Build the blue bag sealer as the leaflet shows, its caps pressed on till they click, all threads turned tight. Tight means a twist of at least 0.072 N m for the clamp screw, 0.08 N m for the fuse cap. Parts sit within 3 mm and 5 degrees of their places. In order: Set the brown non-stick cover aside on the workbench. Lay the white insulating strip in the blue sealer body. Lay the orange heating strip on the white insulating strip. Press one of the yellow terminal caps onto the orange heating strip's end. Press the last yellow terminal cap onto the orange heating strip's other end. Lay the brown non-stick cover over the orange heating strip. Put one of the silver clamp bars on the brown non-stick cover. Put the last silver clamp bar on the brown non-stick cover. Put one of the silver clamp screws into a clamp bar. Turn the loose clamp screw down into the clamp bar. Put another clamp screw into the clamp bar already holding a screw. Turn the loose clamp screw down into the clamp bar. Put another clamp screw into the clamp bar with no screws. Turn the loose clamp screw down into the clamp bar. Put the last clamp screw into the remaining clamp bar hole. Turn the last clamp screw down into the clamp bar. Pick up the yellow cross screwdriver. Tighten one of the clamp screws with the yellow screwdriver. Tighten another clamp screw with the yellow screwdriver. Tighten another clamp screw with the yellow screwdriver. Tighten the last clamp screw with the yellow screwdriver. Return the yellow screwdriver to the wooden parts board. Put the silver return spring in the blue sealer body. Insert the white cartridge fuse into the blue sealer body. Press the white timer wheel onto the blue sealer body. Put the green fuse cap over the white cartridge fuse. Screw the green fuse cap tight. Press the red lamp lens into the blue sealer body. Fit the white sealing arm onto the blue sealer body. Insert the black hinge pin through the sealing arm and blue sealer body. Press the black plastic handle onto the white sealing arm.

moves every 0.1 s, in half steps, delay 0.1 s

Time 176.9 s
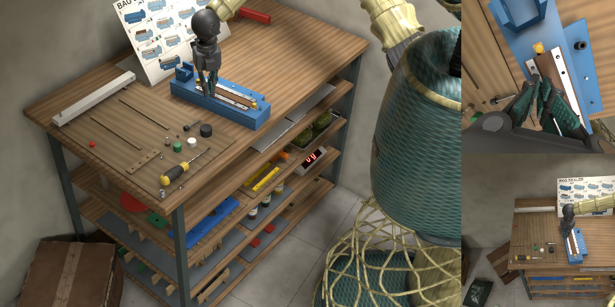C544 R482795631500600496598501518007e572686697

R492504500500606500500e493468478
R493504502500606500500e492464473
R493504504500606500500
R495504505500606500500e488456466
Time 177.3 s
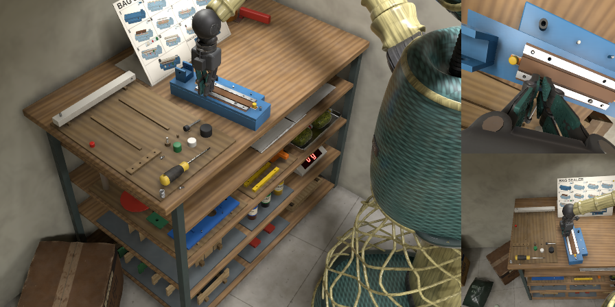C544 R481795631496600497582501443007e571679693

R497504505500606500500
R497504505500606500500e486454457
R499504506500606500500
R500504506500608500500e483450446
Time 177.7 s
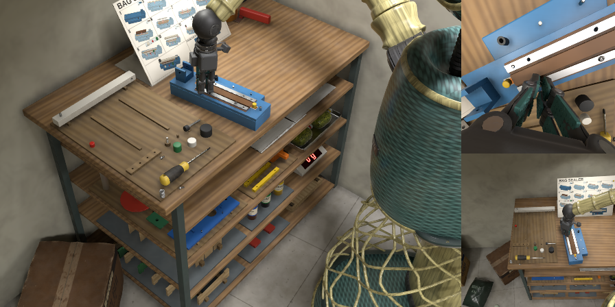C544 R480795633494600500518501402007e568669685

R502504507500610500500
R502504507500610500500e477448434
R505504505500610500500e475450428
R505504503500612500500e474452423
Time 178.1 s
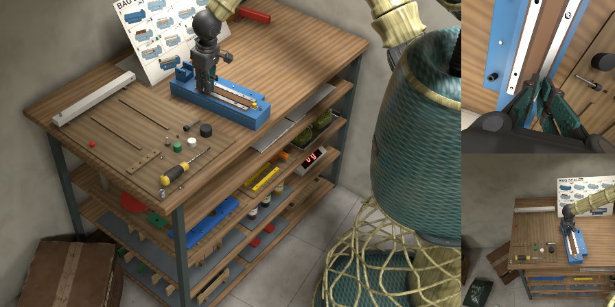C544 R480795634495600503442500418007e565658672

R508504502502612499500e473454419
R508504500502612499500e472458416
R508504500500612500500e472462415
R509504498500610500500e472466415
